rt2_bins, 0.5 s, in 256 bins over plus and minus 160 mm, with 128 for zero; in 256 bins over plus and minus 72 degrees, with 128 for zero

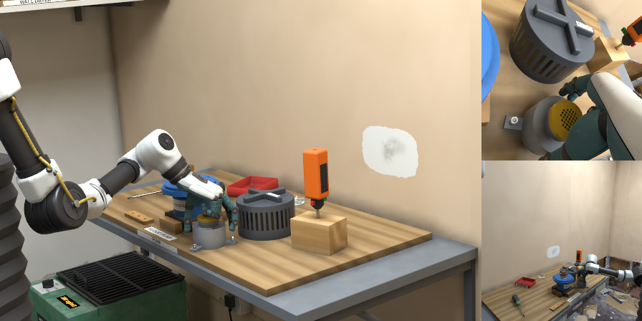R 443 -407 64, 0 0 -100, 44 -90 0, 89, tips 15 -5 124, 24 99 126, 6 99 125, -10 40 63, -22 40 57. Base. Camera -1123 -1270 640, 87 43 -23, 43 -90 -7

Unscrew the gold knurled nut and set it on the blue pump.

0 129 128 148 128 128 128 17 128 128 128 128 128 128 128 128 128 128 128 130 129 128 129 128 128 128
